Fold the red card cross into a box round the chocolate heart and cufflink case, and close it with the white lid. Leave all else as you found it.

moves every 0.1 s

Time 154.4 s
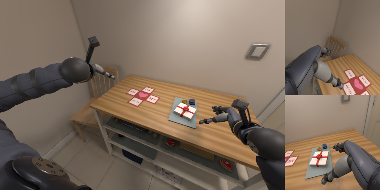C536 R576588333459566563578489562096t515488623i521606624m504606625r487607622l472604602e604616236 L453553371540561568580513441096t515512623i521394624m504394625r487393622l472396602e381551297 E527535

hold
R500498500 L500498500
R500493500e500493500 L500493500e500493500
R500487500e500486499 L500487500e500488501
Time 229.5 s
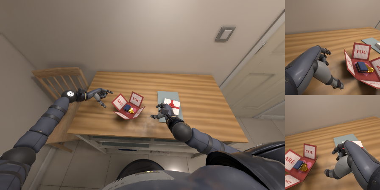C552 R519634325438571534548501588037t515511624i515582625m506544575r490540566l478539559e611612252 L441645354569571487479503402071t515512623i515394624m506456574r490460566l479461560e392605256 E488552

R531493522503493505500 L495502481500484494500
R531498524503491507500 L499502480500484494500
R530501524503490507500 L503503479499483494500
R528503522504491507500 L507504478499483494500
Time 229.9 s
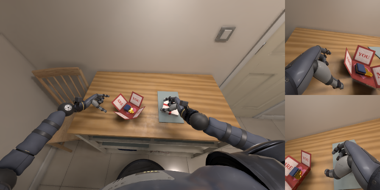C552 R532632335428563528537501593037t515511624i515582625m506544575r490540566l478539559e626592255 L440646346576565505505503400071t515512623i515394624m506456574r490460566l479461560e386606240 E488552

R526505518503494505500 L510505479499483494500
R525508513 L512504480499484494500
R522509510500500500500 L517504485500489495500
R519509507 L522505491500493497500
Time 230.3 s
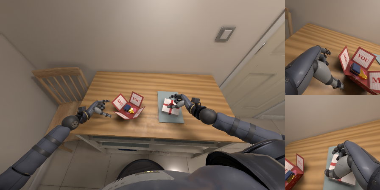C552 R545634343423559524530500595037t515511624i515582625m506544575r490540566l478539559e630585255 L446647338578558525530501405071t515512623i515394624m506456574r490460566l479461560e388610228 E488552

R516509506 L522505497
R513507505 L519505501
R507504502 L511503502
hold
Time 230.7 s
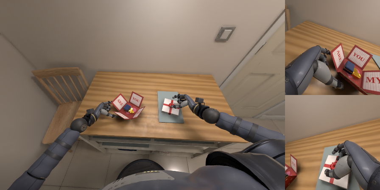C552 R550638344423559524530500595037t515511624i515582625m506544575r490540566l478539559e631584253 L454649337577557527533500405071t515512623i515394624m506456574r490460566l479461560e395617226 E488552

L500500500
hold
hold
hold
hold
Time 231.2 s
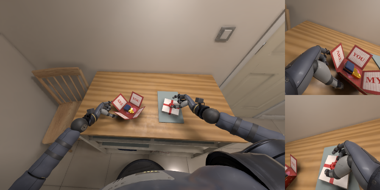C552 R550637344423559525530500595037t515511624i515582625m506544575r490540566l478539559e631584253 L454649337577557527532500405071t515512623i515394624m506456574r490460566l479461560e396617226 E488552

hold
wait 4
R500509500
R499517500
R499518500
